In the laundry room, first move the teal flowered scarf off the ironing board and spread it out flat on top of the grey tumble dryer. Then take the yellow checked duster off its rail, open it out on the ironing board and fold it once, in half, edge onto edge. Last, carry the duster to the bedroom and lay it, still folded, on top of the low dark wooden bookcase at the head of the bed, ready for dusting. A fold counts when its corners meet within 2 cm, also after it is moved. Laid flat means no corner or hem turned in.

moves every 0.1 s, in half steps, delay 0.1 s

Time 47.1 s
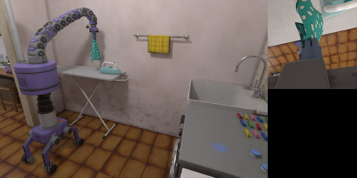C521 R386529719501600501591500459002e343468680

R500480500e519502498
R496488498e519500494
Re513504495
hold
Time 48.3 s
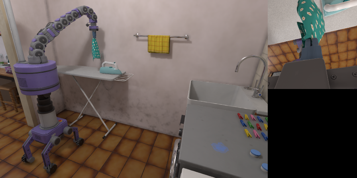C521 R386526720500600500591500459002e345466678

hold
hold
hold
hold
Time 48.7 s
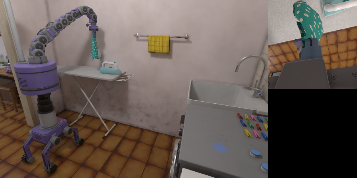C521 R386526720500600500591500459002e345466679

hold
hold
hold
hold
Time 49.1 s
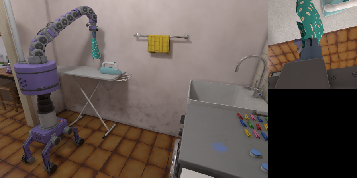C521 R386526720500600500591500459002e345466679

hold
hold
hold
hold
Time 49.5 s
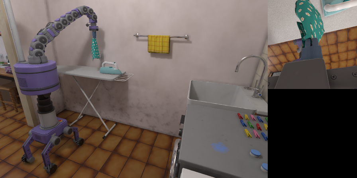C521 R386526720500600500591500459002e345466679

hold
hold
hold
hold
